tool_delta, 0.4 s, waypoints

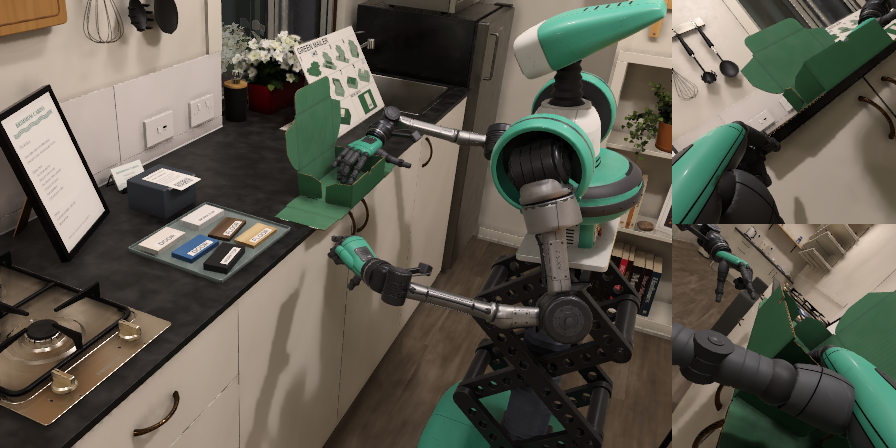R 101 744 1691, -27 90 -34, -45 -42 -78, 92, tips 122 1 32, 22 107 124, 3 110 125, -12 106 122, -36 114 95. L 61 784 1331, -39 69 61, 36 72 -59, 71, tips 15 12 123, 15 -104 124, 6 -44 74, -10 -40 66, -21 -39 60. Base. Camera 1631, 3 46 89, 100 -6 0

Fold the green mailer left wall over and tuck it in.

R501493515503504501485t500499500i501491503m500498500r500500500l500500500 L486481538503499499500t500499501i500499500m501500500r500501500l500500500 B500500500
